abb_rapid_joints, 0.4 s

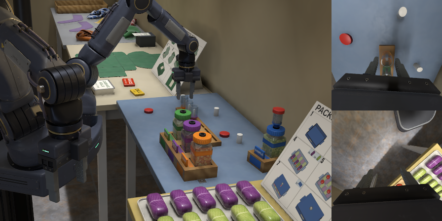R joints 37 7 2 86 -17 75 -19, 353 -502 237, 0 0 -100, 24 97 0, 76. L joints 5 31 -46 92 10 51 -111, 394 499 80, 0 0 -100, 88 47 0, 46. Torso joints 502. Base. Camera 727 -1217 742, -22 90 -39, 97 25 3
T_ROB_R: MoveAbsJ [36.6,7.5,1.7,85.9,-17.1,75.4,-18.5], vmax, fine, tool0;
T_ROB_R: g_MoveTo 75.6;
T_ROB_L: MoveAbsJ [5.2,31.2,-46.0,91.8,9.9,51.2,-111.4], vmax, fine, tool0;
T_ROB_L: g_MoveTo 45.6;
Set_torso [502.2];
Set_base [0.0,0.0,0.0];

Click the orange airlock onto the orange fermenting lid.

T_ROB_L: MoveAbsJ [6.8,32.6,-44.9,92.3,10.8,49.2,-112.1], vmax, fine, tool0;
Set_base [0.0,-0.1,0.0];
